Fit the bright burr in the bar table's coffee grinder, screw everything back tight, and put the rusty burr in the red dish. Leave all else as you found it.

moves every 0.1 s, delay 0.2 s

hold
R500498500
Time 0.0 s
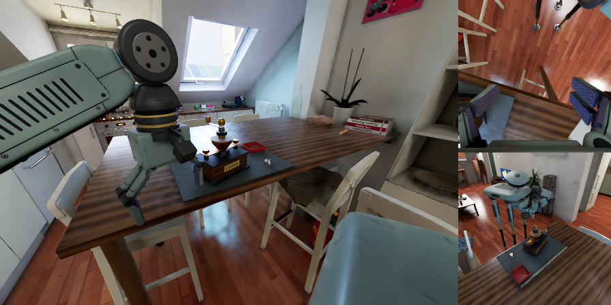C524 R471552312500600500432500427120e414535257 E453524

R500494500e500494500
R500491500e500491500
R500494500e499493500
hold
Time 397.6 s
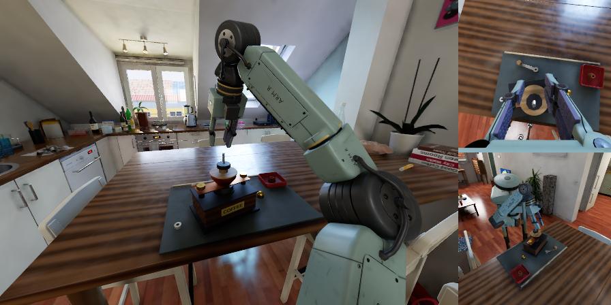C518 R492528366479590539588501547037e552540303 E513519

R488529526501449490500e472506521
R489532523497457491500e471493512
R492530518494467492500e471484504
R497528510495481494500e485492502
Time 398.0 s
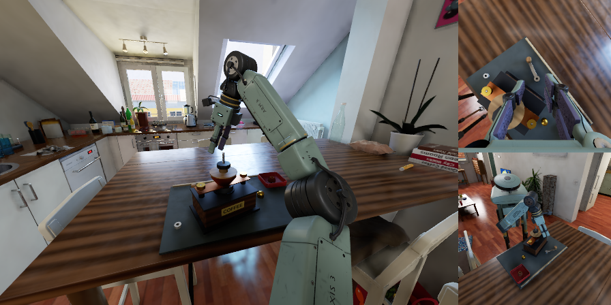C518 R487538378469593516531494595037e541545314 E513519

R500528504498493497500e504506502
R501535501e521517501
R501542500500500500500
R500535500
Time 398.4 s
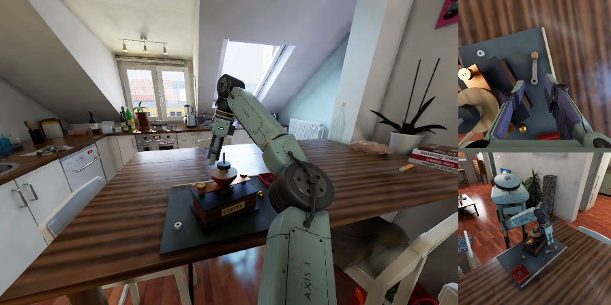C518 R485551383474597500499500600037e534543316 E513519

R500522500
R500510500
hold
R500500500
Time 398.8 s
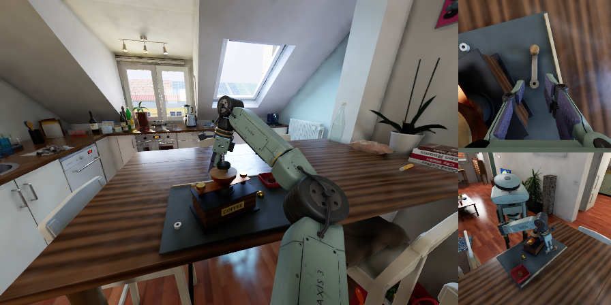C518 R485565383474597500499500600037e543550316 E513519

hold
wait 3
R500505499
R501510499
R501516500
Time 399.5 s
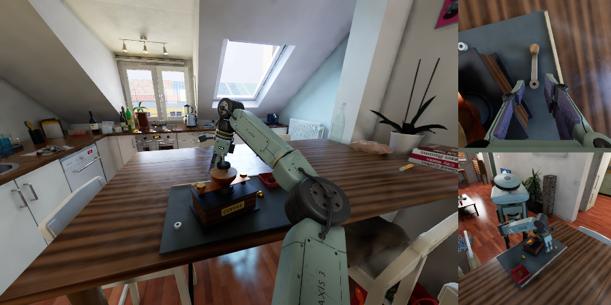C518 R485566383474597500499500600037e543551317 E513519

R500519500499501500500
R500518500
R500516500500500500500
R500511500
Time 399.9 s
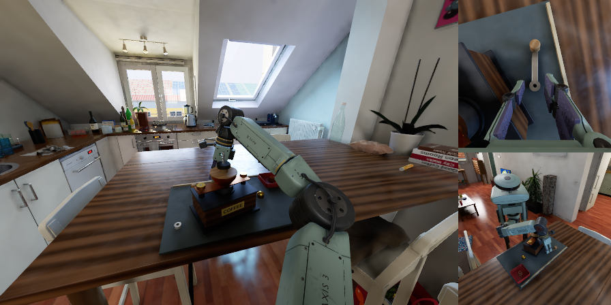C518 R485573383474597500500500600037e546554316 E513519

R501507500
R501504500
hold
hold
